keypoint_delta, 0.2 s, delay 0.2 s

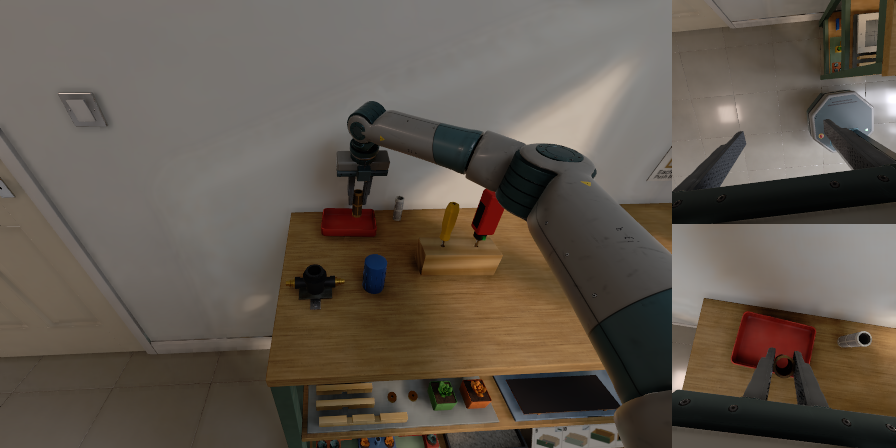R 63 409 692, -2 94 33, 100 0 6, 28. L -504 234 149, 0 100 0, 99 0 10, 128. Base. Head -6 36. Camera 521, 0 58 81, 100 0 0

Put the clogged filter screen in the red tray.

R500517500507500503495500502 L500500499500500501500500501 B500500500 E501500
